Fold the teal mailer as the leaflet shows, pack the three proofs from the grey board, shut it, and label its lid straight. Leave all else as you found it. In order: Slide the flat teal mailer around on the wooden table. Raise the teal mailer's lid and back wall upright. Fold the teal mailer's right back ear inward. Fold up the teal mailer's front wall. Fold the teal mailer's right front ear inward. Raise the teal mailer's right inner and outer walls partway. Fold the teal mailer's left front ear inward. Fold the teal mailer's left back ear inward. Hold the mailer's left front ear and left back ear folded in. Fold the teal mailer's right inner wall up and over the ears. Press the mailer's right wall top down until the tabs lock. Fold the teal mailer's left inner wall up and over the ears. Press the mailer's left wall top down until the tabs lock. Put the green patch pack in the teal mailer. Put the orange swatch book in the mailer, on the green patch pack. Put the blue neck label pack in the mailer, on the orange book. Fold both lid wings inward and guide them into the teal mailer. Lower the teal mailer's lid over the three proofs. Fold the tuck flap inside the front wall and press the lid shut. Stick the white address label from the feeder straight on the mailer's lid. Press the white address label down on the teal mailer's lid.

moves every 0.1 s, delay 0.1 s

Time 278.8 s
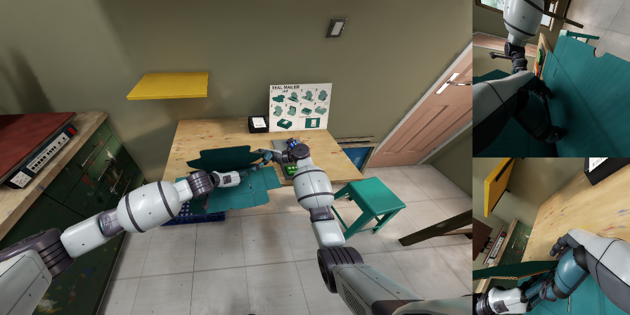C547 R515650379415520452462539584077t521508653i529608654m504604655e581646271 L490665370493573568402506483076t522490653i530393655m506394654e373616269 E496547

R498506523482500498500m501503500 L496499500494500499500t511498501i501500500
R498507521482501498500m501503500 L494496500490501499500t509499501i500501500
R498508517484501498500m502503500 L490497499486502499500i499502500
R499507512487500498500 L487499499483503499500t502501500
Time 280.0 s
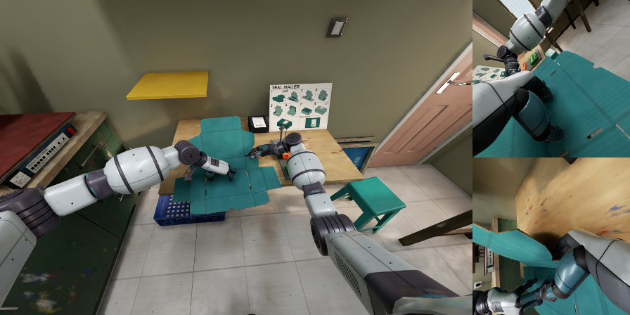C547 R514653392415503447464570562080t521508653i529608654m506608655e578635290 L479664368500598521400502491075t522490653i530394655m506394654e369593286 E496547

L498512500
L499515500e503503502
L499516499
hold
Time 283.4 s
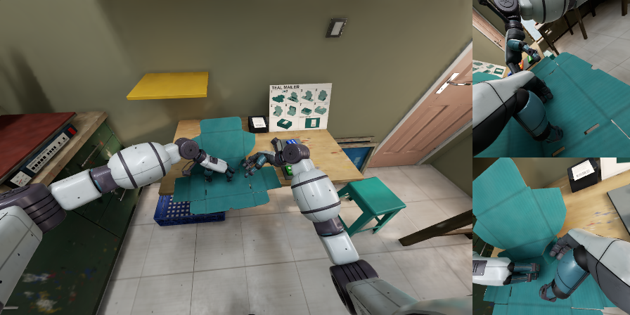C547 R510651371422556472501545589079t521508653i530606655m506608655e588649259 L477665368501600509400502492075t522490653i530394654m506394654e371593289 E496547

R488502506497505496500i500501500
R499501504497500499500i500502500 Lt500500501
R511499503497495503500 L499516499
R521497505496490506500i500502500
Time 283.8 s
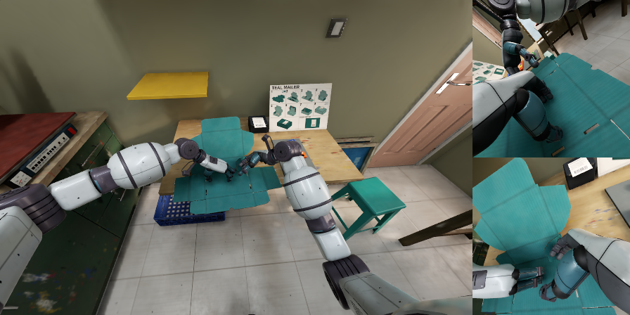C547 R507651372423558473507550587079t521508653i530606655m506608655e584649262 L477665368501600509400502492074t521489653i530394655m506394654e371593289 E496547

R529498509495487507500i500502500 Li501497500
R534499513496486508500i500502500
R536503518497488508500 Lt500501500i501496500
R535507525498491506500
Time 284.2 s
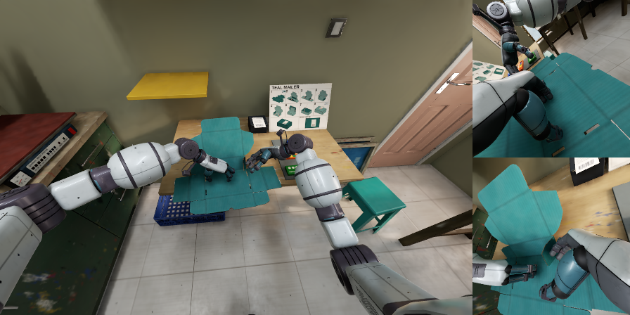C547 R519650375424548456485554583080t521508653i530608655m506608655e590644269 L477665368501600509400502492074t521489654i530395655m506394654e370593289 E496547

R526507524499495503500
R512504514500498501500
hold
Li501495499
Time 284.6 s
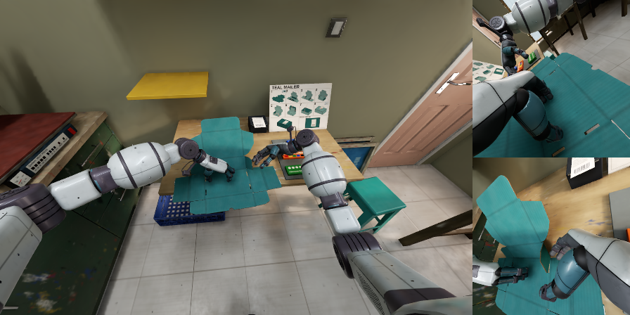C547 R528651382425543450477554581080t521508653i530609655m506608655e593639277 L477665368501600509400502492075t522490653i530395655m506394654e370593289 E496547

hold
hold
R500503502
L498516499500501499500t500501500
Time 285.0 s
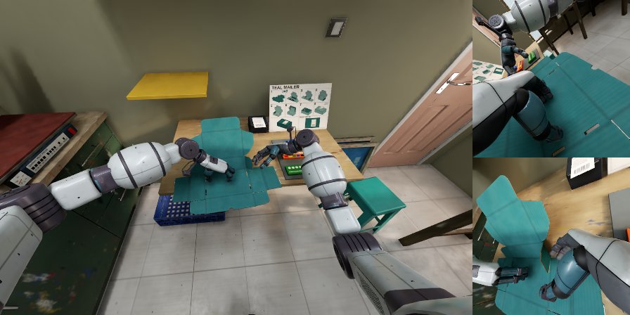C547 R528651382425544450477554581080t521508653i530609655m506608655e593639277 L477665368501600509400501491075t521490653i530394654m506394654e370592289 E496547

R499503501
Li500497501
hold
hold
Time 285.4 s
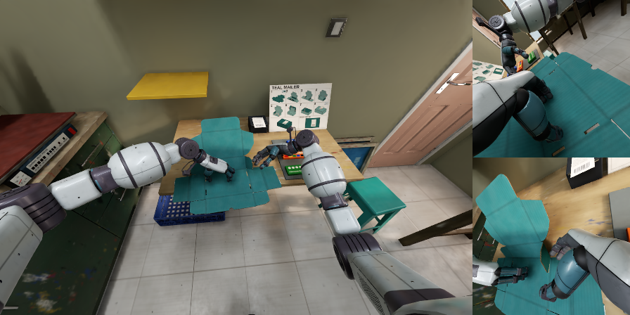C547 R528652381425544450477554581080t521508653i530609655m506608655e593639276 L477665368501600509400502492075t522489653i530394654m506394654e371592289 E496547

R509500506502498497500 L499516499
R517498509506497494500
R515500508509495491500
R506505504510494488500
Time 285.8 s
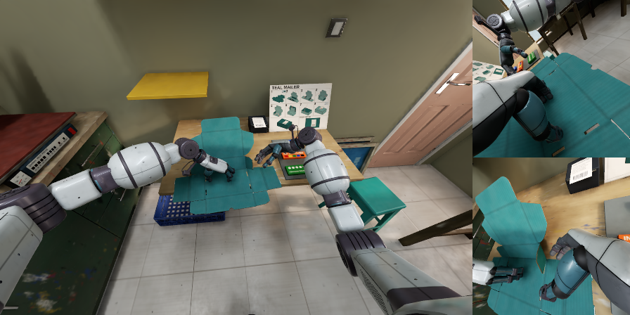C547 R533651383429551451478550584080t521508653i530609655m506608655e595637278 L477665368501600509400502492075t522490653i530395655m506394654e371593289 E496547

R501505503511493487500 Lt499501500
R500505503511493487500 Li501496500
R499506503511494487500
R500506502512494487500e505498498
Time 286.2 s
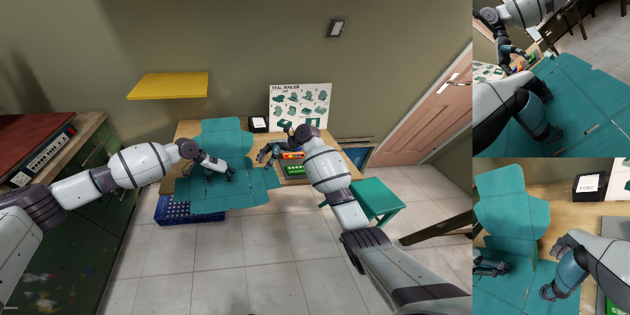C547 R534654384446571455478540589080t521508653i530609655m506608655e599635279 L477665368501600509400502492075t521490653i530395655m506394654e371593289 E496547

R500506502512493487500
R500506502512493487500 Li501495500
R500507502511493487500
R500507502511494488500 Lt499501501
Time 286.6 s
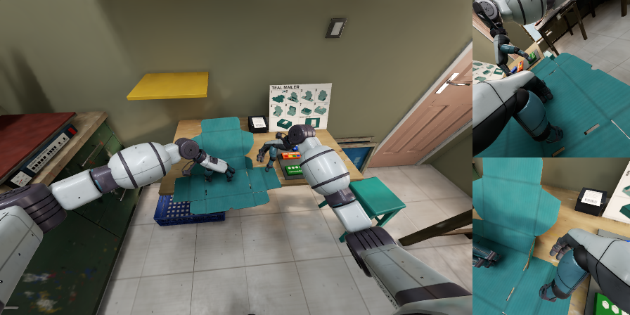C547 R535656385465587465475528593080t521508653i530609655m506608655e602634278 L477665368501600509400502492075t521490653i530395654m506394654e371593289 E496547

R500508502510494489500
R500510501509495490500 Lt499501501
R500513501506497493500
R500515500503498496500
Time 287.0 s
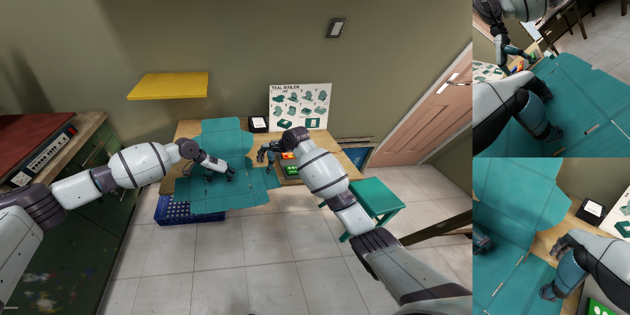C547 R536660385482595476472518594080t521508653i530609655m506608655e605633277 L477665369501600509400501492075t521490654i530395654m506394654e371593289 E496547

R500515498501499498500 L498514499
R501513495 L498512499t499501500
R502508492 L499509499
R502508488 L499507499500501499500
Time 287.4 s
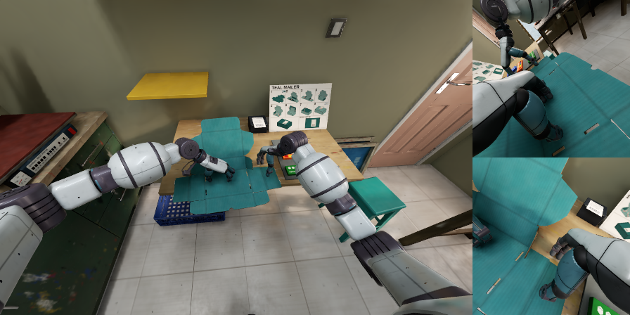C547 R536664384485597479471516594081t521508653i530609655m506610654e606634274 L477665368501600509400501492075t521489654i530393655m506394654e371592289 E496547

R502508487498502500500 L499506500500502499500t499502499
R502507488497503500500m499497501 L499505500500503499500t500499499i500503500m500501500
R501507489497504500500 L499505500500504499500t501492500i499508500m500503500
R501505491497504500500m499496501 L499506500500504499500t501486500i499513500m500505500
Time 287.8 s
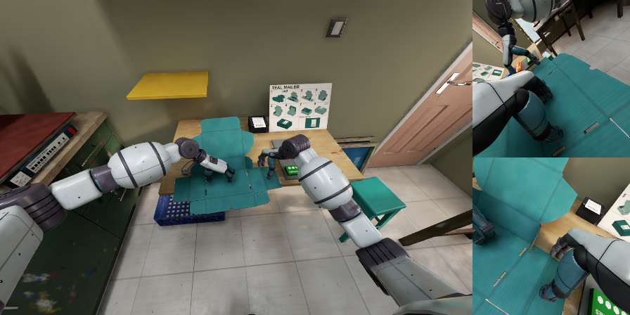C547 R537664379484597481474515595081t521508653i530609655m506610654e608635269 L477665368501600509400502495076t521489653i530391654m506395654e371593289 E496547

R501500493497503500500m499496501 L499507500500503500500t500489500i500509500m500503500
R501494496 L500510500500502500500t500494500i500502500m500500499
R501488499m500496501 L500513500t499500500i500499500m500498500
R500484502 L500516500t499502500i500497500m500497500
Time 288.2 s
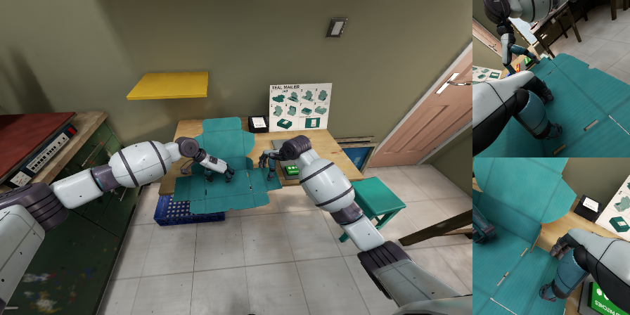C547 R537662377484597480477516596081t521508653i530609655m505610655e609636267 L477665368501600509400501498064t522483653i530400654m506398654e371593290 E496547

R500490502m501498500 Lt499503500
R500498502499501500500m501501499 L499516500t499503500i500495500
R500503502m500502499 Lt499503500
Lt499504500m500499500
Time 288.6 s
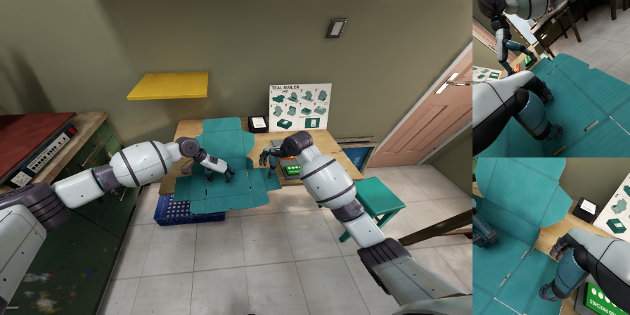C547 R537658377483596479478517596079t521508653i530609655m506607655e609635270 L477665368501600508400501498066t522484653i530401654m506396654e372593290 E496547

R502500503t500502500i500499500m500498500
R512495507502499501500t500505500i500496500m500494500 Li500494501
R522491512505498502500t500509500i500492500m500490500
R515492510509496504500t500511500i500490500m500489500
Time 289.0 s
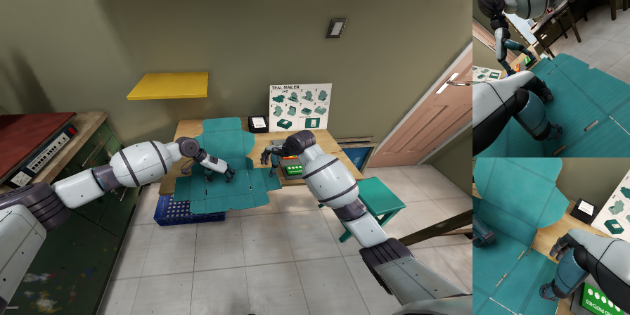C547 R541656379483597481477515596074t521511653i530606655m506604655e610634270 L477665368501600508400502499066t522484653i530401654m506395654e372593290 E496547

R500495503513495506500t500511500i500489500m500489500
R488499488516495507500t500510500i500489500m500489500
R484501474517494507500t500509500i500489500m500489500
R482504464517494507500t500509500i500489500m500495500
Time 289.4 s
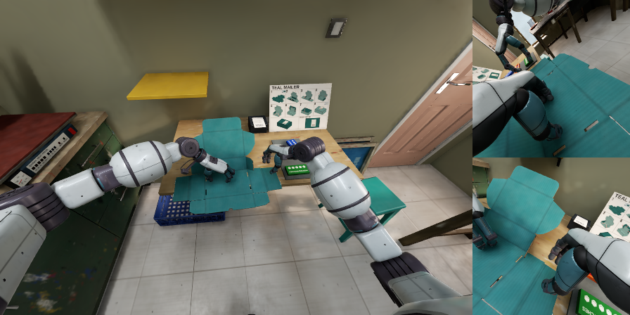C547 R541654379476597496470497595050t521522653i530594655m506592655e615636260 L477665368502600508400502499066t522485653i530401654m506395654e372593290 E496547

R482505460517494507500t500509500i500494500m500495500
R481506458516494507500t500503500i500495500m500497500
R481506458516494507500t500503500m500497500
R480507458517494508500t500502499i500496499m500498499
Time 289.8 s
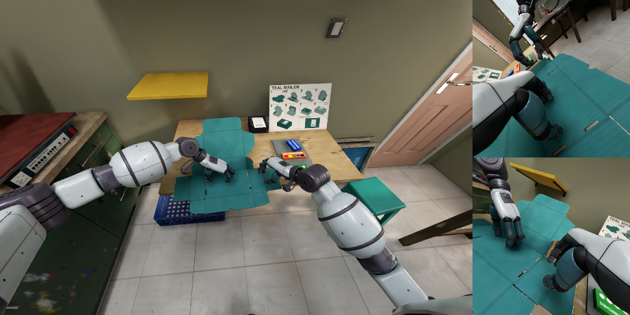C547 R533654363467593518464470588032t521532653i530584655m506584655e618640236 L477665368502600508400502499066t522484653i530401654m506395654e372593290 E496547

R481507458517493508500t501510498i500492498m500496499e508496443
R481507458517493508500t500499500i500499500m500499500e513489451
R481507459516494508500t500504500i500498500m500498500e522481462
R481507459516494508500t499497501i500504501m500502501e530474475
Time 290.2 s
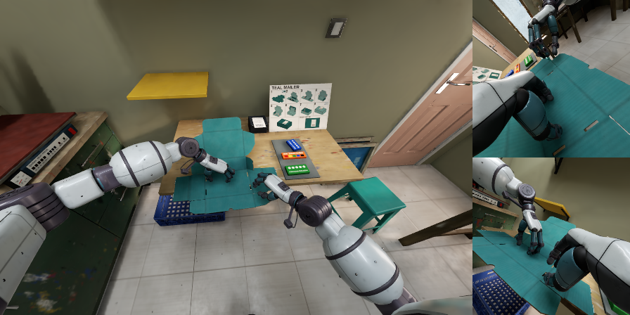C547 R524656343453580538461442572024t522536652i530579654m506581654e622638212 L477665368502600508400502499066t522484653i530401654m506395654e372593290 E496547

R480508459517493507500
R476512463517493507500
R472518467516493508500
R467526472515494508500t500499500
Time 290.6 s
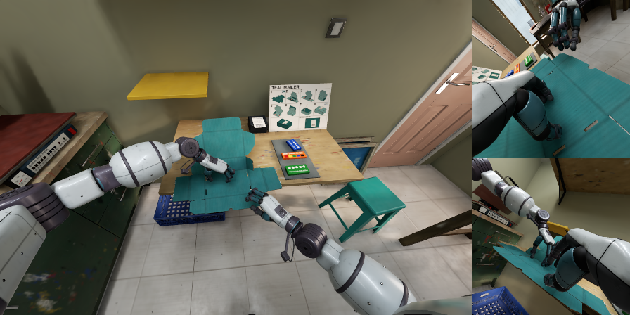C547 R514658327442563552462423551027t521535653i530582655m506582655e634628206 L477665368502600508400502499066t522484653i530401654m506395654e372593290 E496547

R464532478515494507500
R466539485513494505500
R472545494509495504500
R478549503505496503500
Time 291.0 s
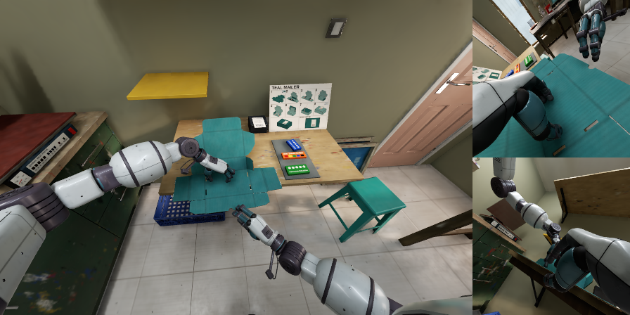C547 R500672318433546559467411531028t521534653i530582655m506582655e632630216 L477665368502600508400502499066t522484653i530401654m506395654e372593290 E496547

R482547511
R484538517500499500500
R484526519
R486511515
